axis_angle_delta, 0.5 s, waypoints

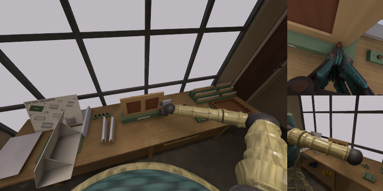R 747 -235 900, 54 10 -84, 18 -98 0, 0. Base. Head -5 41. Camera 133 -8 1674, 75 -6 -65, -8 -100 0

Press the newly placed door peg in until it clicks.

position: 0.6 0.0 -0.1; rotation: -0.06 -1.00 0.01 0.5
head: -0.2 0.0
